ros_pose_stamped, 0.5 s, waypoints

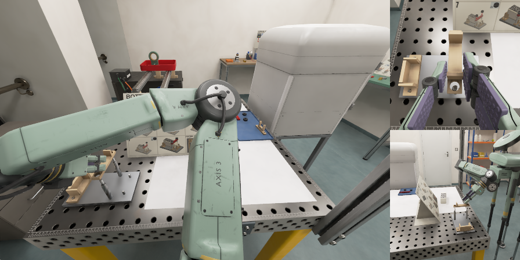R 545 298 175, 69 5 -72, 7 -100 0, 23. Base. Head 0 34. Camera 244 0 502, 83 0 -56, 0 -100 0
pose: {position: {x: 0.5446, y: 0.2983, z: 0.1750}, orientation: {x: -0.926, y: -0.031, z: -0.376, w: 0.014}}
gripper: {position: 0.0227}
base: {forward: 0.0000, left: 0.0000, turn_left: 0.000}
head: {pan: -0.001, tilt: 0.600}

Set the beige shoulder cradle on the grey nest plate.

pose: {position: {x: 0.5448, y: 0.2979, z: 0.1122}, orientation: {x: -0.926, y: -0.036, z: -0.375, w: 0.012}}
gripper: {position: 0.0131}
base: {forward: 0.0001, left: 0.0000, turn_left: 0.000}
